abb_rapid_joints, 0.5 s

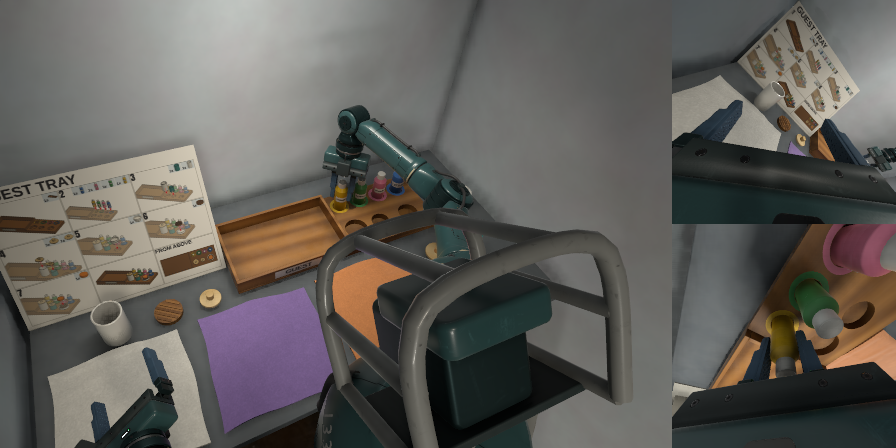R joints 51 65 -34 63 79 -105 63, 442 -544 73, -6 21 -98, -96 -29 0, 33. L joints 2 22 -15 139 19 -56 42, 460 121 160, 87 -43 -23, -25 -81 53, 110. Torso joints 336. Base. Camera 64 221 903, 30 -60 -74, -85 -52 8
T_ROB_R: MoveAbsJ [50.7,65.5,-34.3,62.5,79.0,-105.0,63.4], vmax, fine, tool0;
T_ROB_R: g_MoveTo 33.4;
T_ROB_L: MoveAbsJ [2.4,22.1,-14.8,139.0,18.5,-55.7,41.9], vmax, fine, tool0;
T_ROB_L: g_MoveTo 110.0;
Set_torso [336.1];
Set_base [0.0,0.0,0.0];

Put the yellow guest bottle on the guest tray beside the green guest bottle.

T_ROB_R: MoveAbsJ [49.3,65.0,-34.4,61.8,78.9,-103.3,62.8], vmax, fine, tool0;
T_ROB_R: g_MoveTo 29.7;
T_ROB_L: MoveAbsJ [2.5,22.0,-14.9,138.9,18.4,-55.7,41.9], vmax, fine, tool0;
